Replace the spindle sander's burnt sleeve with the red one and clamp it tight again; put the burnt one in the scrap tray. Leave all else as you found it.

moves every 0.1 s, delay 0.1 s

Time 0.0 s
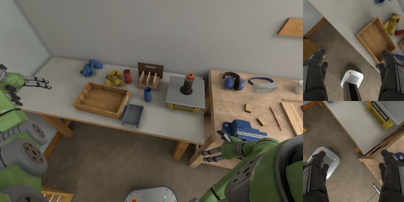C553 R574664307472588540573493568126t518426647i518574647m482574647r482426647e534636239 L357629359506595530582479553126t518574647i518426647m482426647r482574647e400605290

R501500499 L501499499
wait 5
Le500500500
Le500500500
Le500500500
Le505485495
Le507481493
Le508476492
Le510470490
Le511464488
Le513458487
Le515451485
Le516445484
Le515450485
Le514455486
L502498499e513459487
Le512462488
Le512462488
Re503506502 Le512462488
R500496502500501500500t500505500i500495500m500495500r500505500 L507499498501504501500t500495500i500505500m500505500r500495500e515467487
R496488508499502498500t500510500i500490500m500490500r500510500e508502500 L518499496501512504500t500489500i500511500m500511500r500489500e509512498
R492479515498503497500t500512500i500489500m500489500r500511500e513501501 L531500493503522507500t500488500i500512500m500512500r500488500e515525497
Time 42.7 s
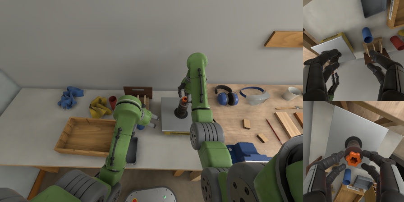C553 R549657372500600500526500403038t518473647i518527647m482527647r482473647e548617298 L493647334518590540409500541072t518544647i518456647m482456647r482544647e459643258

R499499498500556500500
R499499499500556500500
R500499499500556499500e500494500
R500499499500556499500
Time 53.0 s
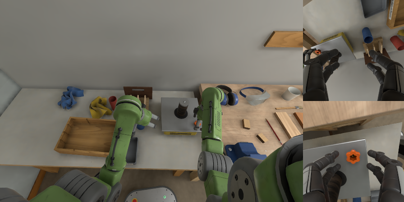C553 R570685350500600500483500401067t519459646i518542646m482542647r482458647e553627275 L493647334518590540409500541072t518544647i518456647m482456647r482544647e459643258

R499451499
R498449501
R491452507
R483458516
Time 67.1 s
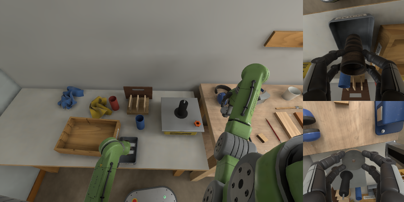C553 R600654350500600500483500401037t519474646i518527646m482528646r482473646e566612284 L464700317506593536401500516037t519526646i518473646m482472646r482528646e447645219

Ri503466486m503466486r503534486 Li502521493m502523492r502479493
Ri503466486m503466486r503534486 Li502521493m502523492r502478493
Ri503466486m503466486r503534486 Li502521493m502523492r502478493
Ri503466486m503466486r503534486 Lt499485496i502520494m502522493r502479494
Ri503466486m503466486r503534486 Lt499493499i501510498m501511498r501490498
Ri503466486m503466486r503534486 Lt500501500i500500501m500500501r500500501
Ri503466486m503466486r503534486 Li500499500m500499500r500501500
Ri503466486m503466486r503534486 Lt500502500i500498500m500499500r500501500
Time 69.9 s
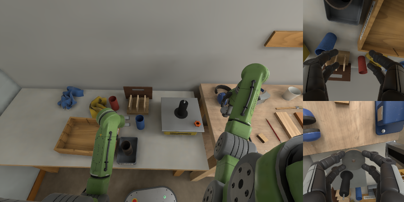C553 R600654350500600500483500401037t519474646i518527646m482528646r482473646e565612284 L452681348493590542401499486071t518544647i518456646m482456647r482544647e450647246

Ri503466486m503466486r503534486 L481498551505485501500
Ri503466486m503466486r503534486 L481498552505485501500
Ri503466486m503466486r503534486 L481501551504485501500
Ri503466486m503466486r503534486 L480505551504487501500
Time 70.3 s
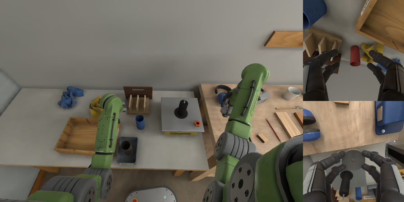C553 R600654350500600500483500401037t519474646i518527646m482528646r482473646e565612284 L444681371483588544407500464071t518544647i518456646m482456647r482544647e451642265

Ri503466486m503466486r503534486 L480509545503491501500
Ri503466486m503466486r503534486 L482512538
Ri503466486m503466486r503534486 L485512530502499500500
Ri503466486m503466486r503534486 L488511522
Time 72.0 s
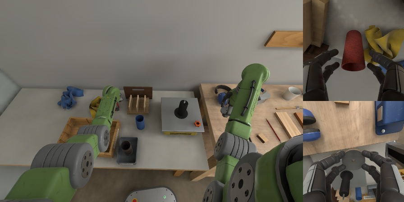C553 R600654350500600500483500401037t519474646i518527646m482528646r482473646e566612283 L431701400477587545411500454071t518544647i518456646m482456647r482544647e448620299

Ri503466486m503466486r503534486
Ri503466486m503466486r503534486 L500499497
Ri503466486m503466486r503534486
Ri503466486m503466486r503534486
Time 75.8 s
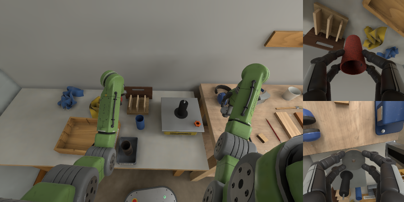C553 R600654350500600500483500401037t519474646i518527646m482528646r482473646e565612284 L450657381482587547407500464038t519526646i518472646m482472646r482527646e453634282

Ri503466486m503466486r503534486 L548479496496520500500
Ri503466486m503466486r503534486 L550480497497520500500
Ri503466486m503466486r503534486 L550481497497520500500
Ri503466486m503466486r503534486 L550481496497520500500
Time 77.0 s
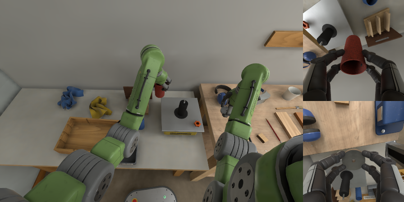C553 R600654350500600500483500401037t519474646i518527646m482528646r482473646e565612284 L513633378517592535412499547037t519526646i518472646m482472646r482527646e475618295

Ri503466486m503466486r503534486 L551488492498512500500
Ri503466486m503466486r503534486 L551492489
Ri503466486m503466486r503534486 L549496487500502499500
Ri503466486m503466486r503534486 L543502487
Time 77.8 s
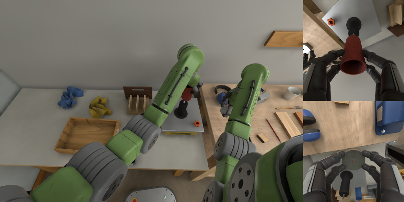C553 R599654350500600500483500401037t519474646i518527646m482528646r482473646e565612284 L548634372522593530419500559037t519526646i518473646m482472646r482527646e492606296

Ri503466486m503466486r503534486
Ri502466486m503466486r503534486
Ri502466486m503466486r503534486
Ri502466486m503466486r503534486 L499500498500500501500
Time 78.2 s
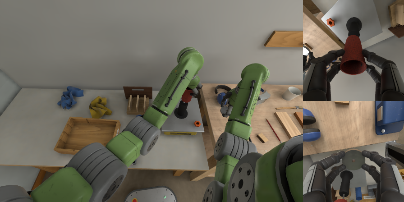C553 R600654350500600500483500401037t519474646i518527646m482528646r482473646e565612283 L548636371522593530419501559037t519526646i518473646m482472646r482527646e492607295

Ri502466486m503466486r503534486 L499507499497500503500
Ri502466486m503466486r503534486 L499513499494500505500i501521494m501523492r501478493
Ri502466486m503466486r503534486 L498515499495500504500
Ri502466486m502466486r503534486 L498514498
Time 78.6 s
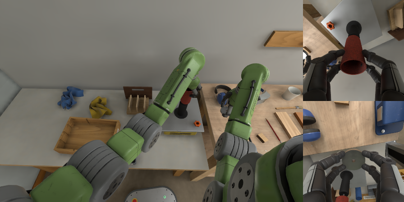C553 R599654350500600500483500401037t519474646i518527646m482528646r482473646e565612284 L548640372518595525419500559037t519526646i518473646m482473646r482527646e493604296

Ri502466486m502466486r503534486 L498512498
Ri502466486m502466486r502534486 L498510498
Ri502466486m502466486r502534486 L498508498i501520494m501523492r501478492
Ri502466486m502466486r502534486 L498510498i501520494m501523492r501478492
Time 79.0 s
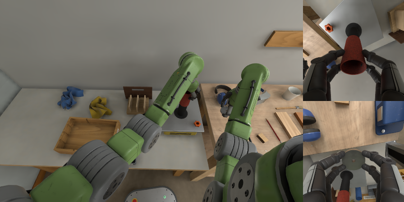C553 R599654350500600500483500401037t519474646i518527646m482528646r482473646e565612283 L548645371517596524419500559037t519526646i518473646m482473646r482527646e493605296

Ri502466486m502466486r502534486 L499514498i501520494m501523492r501478492
Ri502466486m502466486r502534486 L499519499i501520494m501523492r501478493
Ri502466486m502466486r502534486 L499525499t499488497i501517496m501519494r501482495
Ri502466486m502466486r502534486 L499530498t499491497i501513497m501516495r501485496
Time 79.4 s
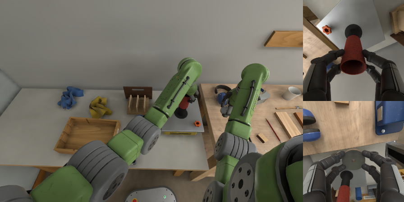C553 R599654350500600500483500401037t519474646i518527646m482528646r482473646e565612284 L548652372517596524419500559037t519526646i518473646m482473646r482527646e492606295

Ri502466486m502466486r502534486 L499533498i501513497m501516495r501485496
Ri502466486m502466486r502534486 L499532498t499489497i501515496m501517495r501484495
Ri502466486m502466486r502534486 L499527498t500488496i501517495m501520493r501481494
Ri502466486m502466486r502534486 L499521498t500486496i501520494m501522493r501479493
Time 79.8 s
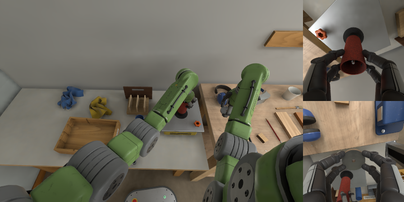C553 R599654350500600500483500401037t519474646i518527646m482528646r482473646e565612284 L548666371517596524419500559038t518526646i518472646m482472646r482527646e491609294

Ri502466486m502466486r502534486 L499516498t500485496i501521494m501523492r501478493
Ri502466486m502466486r502534486 L498511498i502520494m501523492r501478493
Ri502466486m502466486r502534486 L498505498i502520494m502523492r502478493
Ri502466486m502466486r502534486 Li502520494m502523492r502478492
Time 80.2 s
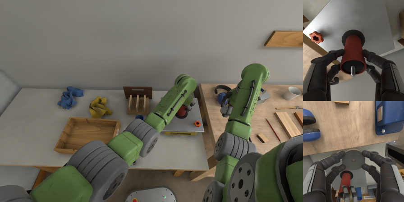C553 R599654350500600500483500401037t519474646i518527646m482528646r482473646e565612283 L548672371517596524419500559037t519526646i518473646m482472646r482527646e491609294

Ri502466486m502466486r502534486 Li502520494m502523492r502478492
Ri502466486m502466486r502534486 Li502520494m502523492r502478492
Ri502466486m502466486r502534486 Lt499490497i501515496m501516495r501484495
Ri502466486m502466486r502534486 Lt500497499i500504499m500505499r500495499
Ri502466486m502466486r502534486 Lt500501500i500499500m500499500r500501500
Ri502466486m502466486r502534486 Lt500501500i500499500m500499500r500501500
Ri502466486m502466486r502534486 Lt500502500i500498500m500499500r500502500
Ri502466486m502466486r502534486 L499499498t500502500i500498500m500498500r500502500
Ri502466486m502466486r502534486 Lt500507500i500494500m500494500r500506500
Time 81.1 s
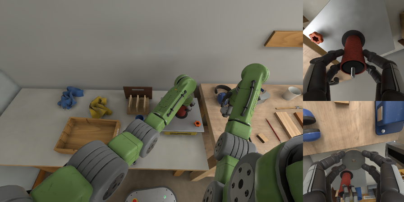C553 R599654350500600500483500401037t519474646i518527646m482528646r482473646e565612284 L548672371517596524419500559041t519528646i518470646m482470646r482529646e491609294

Ri502466486m502466486r502534486 Lt500512500i500489500m500487500r500513500
Ri502466486m502466486r502534486 Lt500514500i500487500m500487500r500514500
Ri502466486m502466486r502534486 Lm500491500r500510500
Ri502466486m502466486r502534486
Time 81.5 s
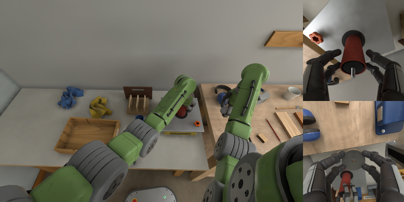C553 R599654350500600500483500401037t519474646i518527646m482528646r482473646e565612284 L548673371517596524419500559062t519539646i518461646m482460647r482539646e491609294

Ri502466486m502466486r502534486
Ri502466486m502466486r502534486 L498496497
Ri502466486m502466486r502534486 L496486495
Ri502466486m502466486r502534486 L494474492
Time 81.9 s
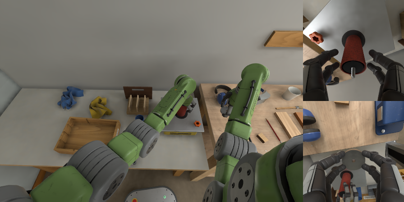C553 R599654350500600500483500401037t519474646i518527646m482528646r482473646e565612284 L548672371517595524419500559071t519544646i518456646m482456646r482544646e491610293

Ri502466486m502466486r502534486 L491463489
Ri502466486m502466486r502534486 L485461485500499500500
Ri502466486m502466486r502534486 L473467480501497500500
Ri502466486m502466486r502534486 L462478475502495499500
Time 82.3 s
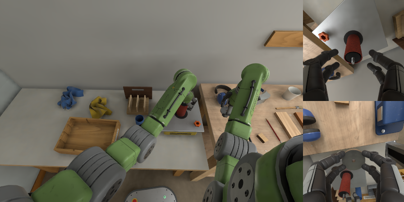C553 R599654350500600500483500401037t519474646i518527646m482528646r482473646e565612284 L544659367518595525419500559072t519544646i518456646m482456646r482544646e488615290

Ri502466486m502466486r502534486 L455489472502494499500
R496498499i502466486m502466486r502534486 L452497472502494499500
R487498504i502466486m502466486r502534486 L451500472502494499500
R476499509i502466486m502466486r502534486 L452501472502493499500
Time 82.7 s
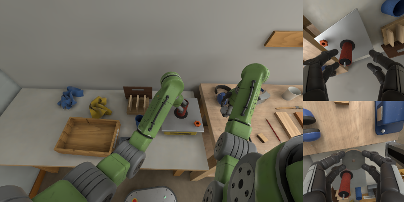C553 R599654350500600500483500401037t519474646i518527646m482528646r482473646e565612284 L527653357517594530415499552072t519544646i518456646m482456646r482544646e478628280

R467499513i502466486m502466486r502534486 L452501473502493499500
R461498515i502466486m502466486r502534486 L452501473503494498500
R456498517i502466486m502466486r502534486 L452501473503494498500
R453498518i502466486m502466486r502534486 L453501473502493499500
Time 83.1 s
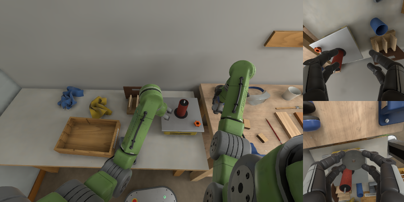C553 R587654356500600499483499401037t519474646i518527646m482528646r482473646e561611286 L508654346517592536410500544072t519544646i518456646m482456646r482544646e466638267

R452498519i502466486m502466486r502534486 L458501476502494499500
R453497519i502466486m502466486r502534486 L465500480502495499500
R455498519i502466486m502466486r502534486 L472501484501496500500
R458498517i502466486m502466486r502534486 L480500488501497500500
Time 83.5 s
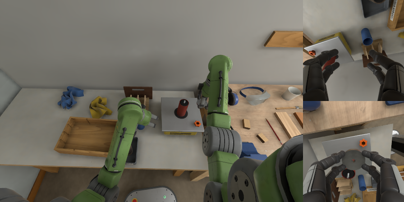C553 R568654364501600499483499401037t519474646i518527646m482528646r482473646e555609290 L491654337516590540407500537072t519544646i518456646m482456646r482544646e457643254

R464499514i502466486m502466486r502534486 L489500493
R471500511i502466486m502466486r502534486
R480504507i502466486m502466486r502534486
R487508505i502466486m502466486r502534486
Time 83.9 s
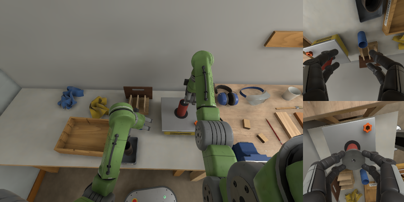C553 R553654370501600499483499401037t519474646i518527646m482528646r482473646e550607295 L486654334516590542406500535072t519544646i518456646m482456646r482544646e455644249

R494511502i502466486m502466486r502534486
R497510500i502466486m502466486r502534486
Ri502466486m502466486r502534486
Ri502466486m502466486r502534486
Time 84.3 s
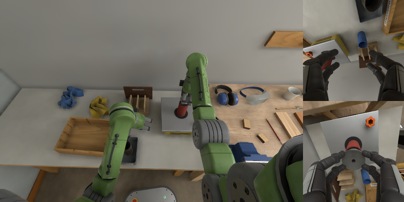C553 R549658372500600499483499401037t519474646i518527646m482528646r482473646e548609296 L486654334515590542406500534072t519544646i518456646m482456646r482544646e455644249

R500499498i502466486m502466486r502534486
Ri502466486m502466486r502534486
Ri502466486m502466486r502534486
Ri502466486m502466486r502534486
R500498499i502466486m502466486r502534486 L500500499
R500497498i502466486m502466486r502534486 L500501500
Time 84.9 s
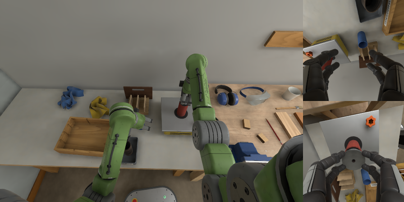C553 R549658372500600500483500401037t519474646i518527646m482528646r482473646e548609296 L486654334515590542406500534072t519544646i518456646m482456646r482544646e455644249

Ri502466486m502466486r502534486
Ri502466486m502466486r502534486 L499499499
Ri502466486m502466486r502534486
Ri502466486m502466486r502534486
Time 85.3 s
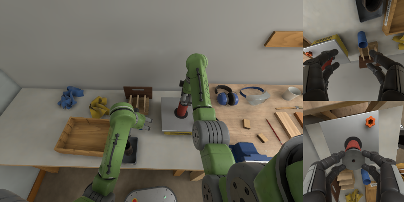C553 R549658372500600500483500401037t519474646i518527646m482528646r482473646e548609296 L486655334515590542406500534072t519544646i518456646m482456646r482544646e455644250

R499499500i502466486m502466486r502534486
R499500500i502466486m502466486r502534486
R499501500i502466486m502466486r502534486
Ri502466486m502466486r502534486
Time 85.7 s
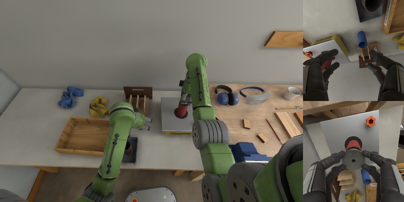C553 R549658372500600500483500401037t519474646i518527646m482528646r482473646e548609296 L486654334515590542406500534072t519544646i518456646m482456646r482544646e455644250

R500500499i502466486m502466486r502534486
R500501499i502466486m502466486r502534486
R500503499i502466486m502466486r502534486
R499503499i502466486m502466486r502534486
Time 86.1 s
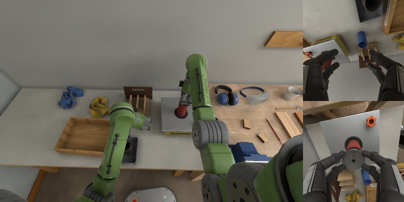C553 R549659372500600500483500401037t519474646i518527646m482528646r482473646e548609296 L486654334515590542406500534072t519544646i518456646m482456646r482544646e455644250

R499502499i502466486m502466486r502534486
Ri502466486m502466486r502534486
Ri502466486m502466486r502534486
Ri502466486m502466486r502534486
Ri502466486m502466486r502534486
R500501499i502466486m502466486r502534486
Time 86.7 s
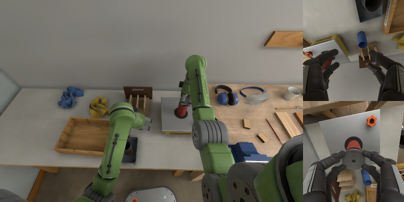C553 R549660373500600500483500401037t519474646i518527646m482528646r482473646e548610296 L486654334515590542406500534072t519544646i518456646m482456646r482544646e455644250

R500505499i502466486m502466486r502534486
R499508499i502466486m502466486r502534486
R499509499i502466486m502466486r502534486
R500506499i502466486m502466486r502534486
